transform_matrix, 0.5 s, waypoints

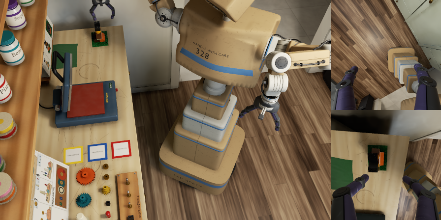R -43 -707 173, 0 -1 -100, -59 81 0, 79, tips 0 -48 146, 0 47 147. L 351 279 273, 0 0 -100, 0 -100 0, 126, tips 0 75 146, 0 -74 147. Base. Camera 1201 250 1356, -55 -25 -80, -43 90 1
right matrix: -0.805 -0.593 -0.001 -0.043 -0.593 0.805 -0.006 -0.707 0.004 -0.004 -1.000 0.173; gripper: 0.079; thumb: 0.000 -0.048 0.146; index: 0.000 0.047 0.147
left matrix: 1.000 0.000 -0.002 0.351 0.000 -1.000 0.002 0.279 -0.002 -0.002 -1.000 0.273; gripper: 0.126; thumb: 0.000 0.075 0.146; index: 0.000 -0.074 0.147
base: 0.000 0.000 0.000

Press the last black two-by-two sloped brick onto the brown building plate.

right matrix: -0.805 -0.593 0.000 -0.055 -0.593 0.805 0.000 -0.690 0.000 0.000 -1.000 0.186; gripper: 0.080; thumb: 0.000 -0.049 0.146; index: 0.000 0.047 0.146
left matrix: 1.000 0.000 -0.001 0.351 0.000 -1.000 0.000 0.279 -0.001 0.000 -1.000 0.273
